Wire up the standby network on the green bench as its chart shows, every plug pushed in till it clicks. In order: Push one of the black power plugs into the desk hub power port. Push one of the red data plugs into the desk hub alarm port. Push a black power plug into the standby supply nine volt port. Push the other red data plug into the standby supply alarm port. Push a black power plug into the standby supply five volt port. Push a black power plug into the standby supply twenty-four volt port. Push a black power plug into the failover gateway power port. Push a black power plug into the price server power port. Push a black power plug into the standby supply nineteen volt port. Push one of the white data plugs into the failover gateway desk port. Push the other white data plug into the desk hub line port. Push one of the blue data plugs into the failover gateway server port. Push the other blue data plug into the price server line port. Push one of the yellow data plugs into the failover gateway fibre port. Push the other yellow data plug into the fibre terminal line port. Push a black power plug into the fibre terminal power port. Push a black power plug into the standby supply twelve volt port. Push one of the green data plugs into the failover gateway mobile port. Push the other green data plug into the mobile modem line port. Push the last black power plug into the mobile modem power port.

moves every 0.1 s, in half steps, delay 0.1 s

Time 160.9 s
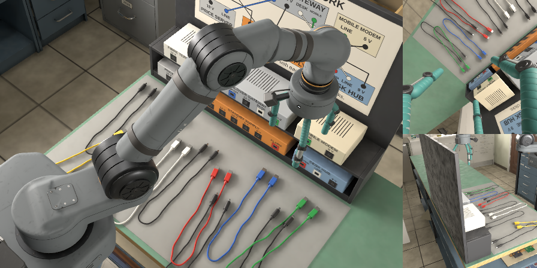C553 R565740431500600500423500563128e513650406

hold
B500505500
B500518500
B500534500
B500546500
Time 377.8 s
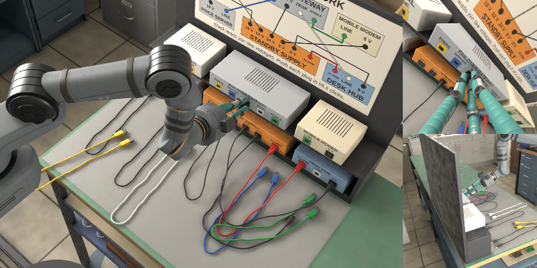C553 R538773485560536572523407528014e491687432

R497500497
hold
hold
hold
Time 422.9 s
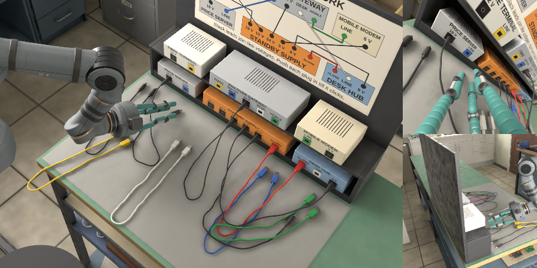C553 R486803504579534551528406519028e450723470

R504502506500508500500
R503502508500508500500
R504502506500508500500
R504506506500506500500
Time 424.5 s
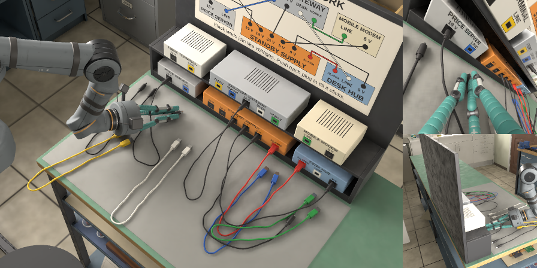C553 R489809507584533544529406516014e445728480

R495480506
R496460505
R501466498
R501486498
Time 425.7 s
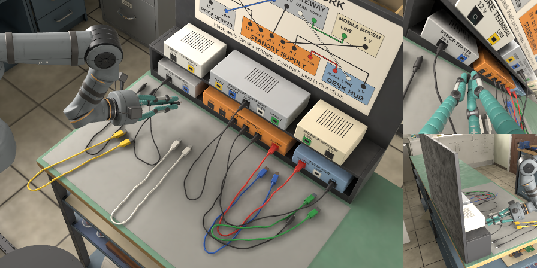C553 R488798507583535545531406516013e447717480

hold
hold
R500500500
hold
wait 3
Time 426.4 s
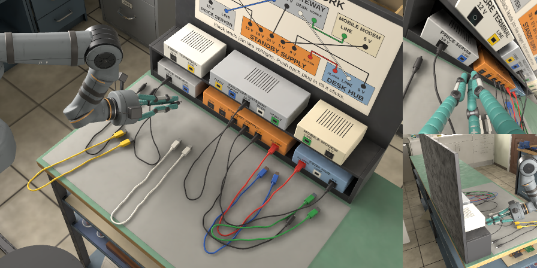C553 R488798508583534545530406516013e447717480

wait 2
R505496485500492500500
R512492468500484500500
R525492454500476500500
R537494449500470500500
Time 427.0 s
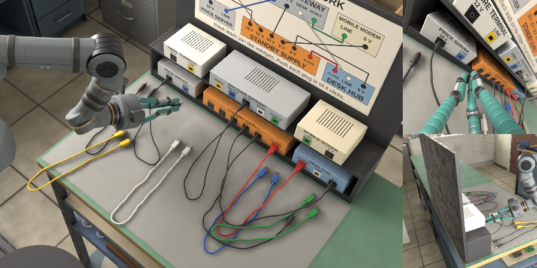C553 R490797504579535550529406519013e451716472

R548498454502466501500
R556502464502466501500
R560510484500470500500
R557514500497476501500
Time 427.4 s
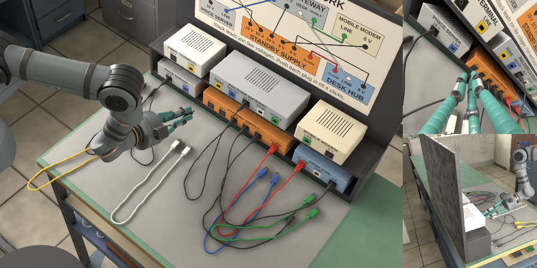C553 R502798495564533569523406524013e465714442

R545514516497486501500
R531510523
R514506517
R505502509
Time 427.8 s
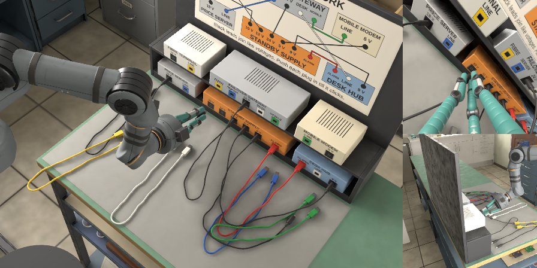C553 R509800499559534573522406527013e467715443

hold
hold
hold
hold
hold
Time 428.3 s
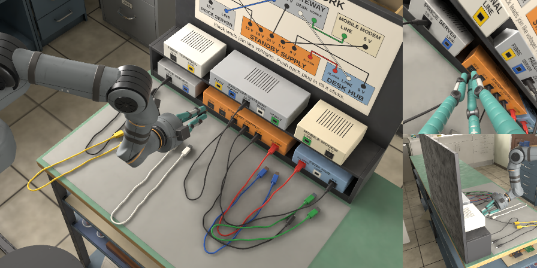C553 R509800499560534572522406527013e467715445

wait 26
R507498508503494497500
R512496517504490495500
R513496515503492497500
R508498512
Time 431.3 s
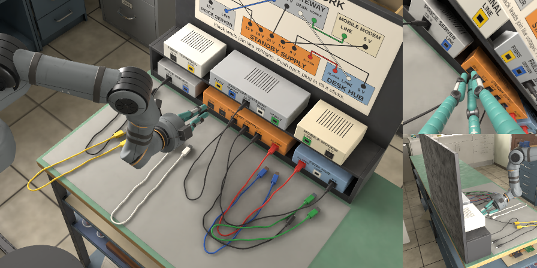C553 R511799501557532576519405526013e468716445

R507500510
R507500510
R509500509
R510498511
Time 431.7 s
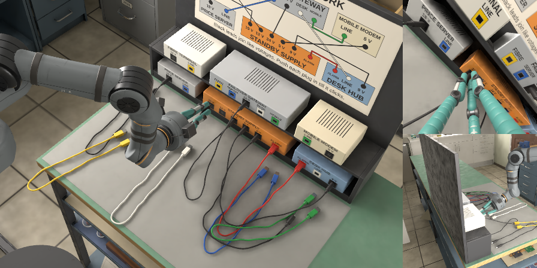C553 R512799503556531576518405525013e468717446

R511498514
R514500517
R516500518
R517500521
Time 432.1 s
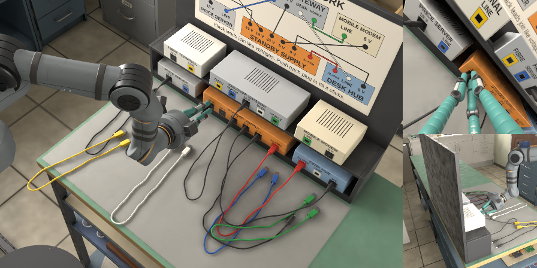C553 R514799504556532576519405526013e468716449

hold
R512498517
hold
hold
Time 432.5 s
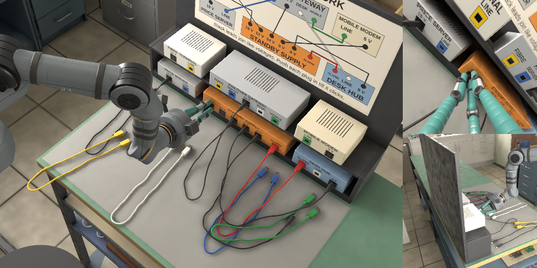C553 R514799505556533576519405526013e468716449

hold
R507500510
R503500503
R498498499
R497498497
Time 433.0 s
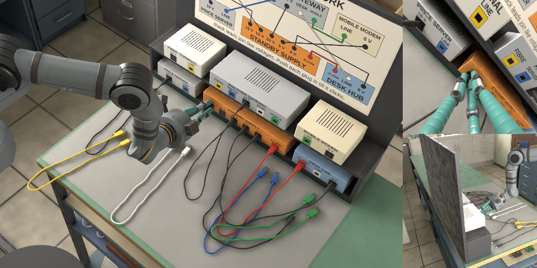C553 R514799505556532576519405526013e468716448

R495498496
hold
hold
hold
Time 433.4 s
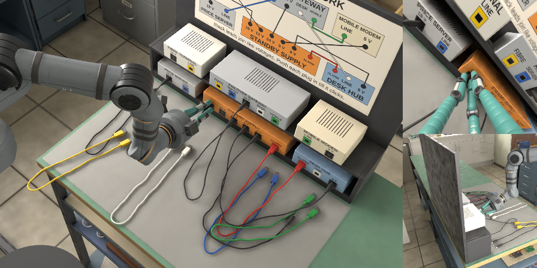C553 R514799505557531576518405525013e468717448

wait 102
R498498499
hold
hold
hold
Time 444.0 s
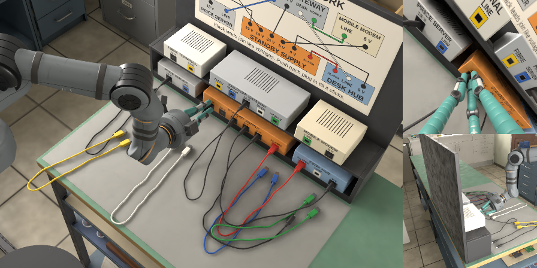C553 R514799505557532576519405526013e468716448

R500500500
hold
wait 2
R500500500500500500515
hold
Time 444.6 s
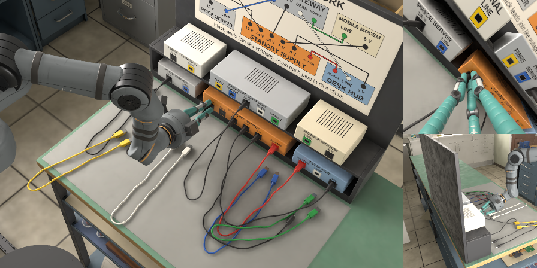C553 R514799505557531576518405525013e468717448

hold
hold
R497498497
R483490479
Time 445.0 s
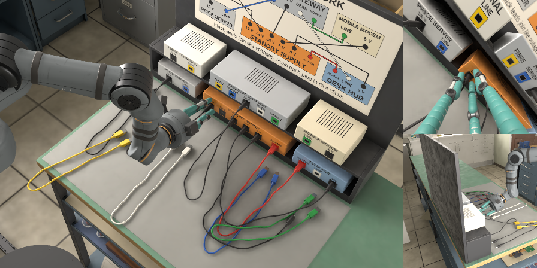C553 R514799505557531576518405526028e468717448

R466482458
R450480437
R440484424500498500500
R436492418
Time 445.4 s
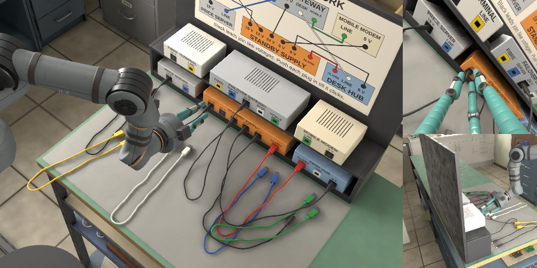C553 R506796494557532576519405526028e467712435

R437500416499496502500
R435502415
R435502415499494502500
R436508418
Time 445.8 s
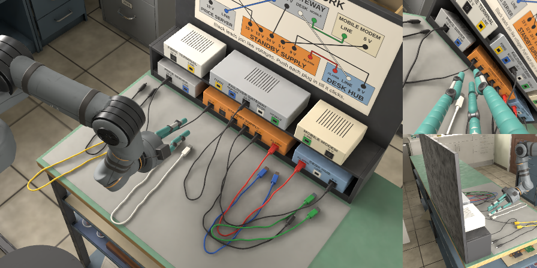C553 R492796477556533576519406527028e461713410

R441516422501496503500
R460528449
R480538476
R494532495
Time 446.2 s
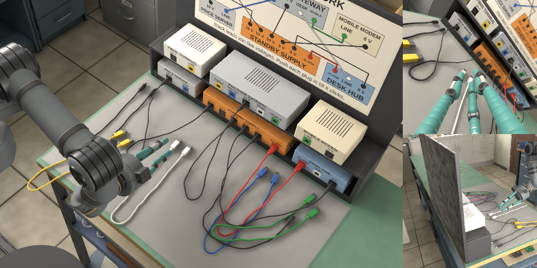C553 R482800463554533577519406527028e453719393

R498516499497498501500e504512495
hold
hold
hold
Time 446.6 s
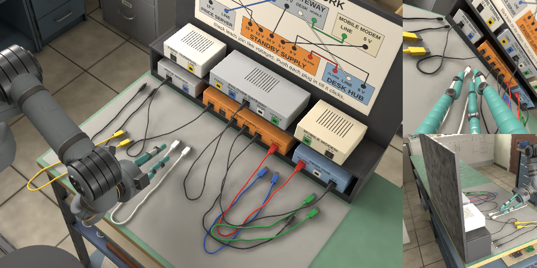C553 R481803463553534578519406528028e454721393

hold
R506500507
R511498514
R511500518
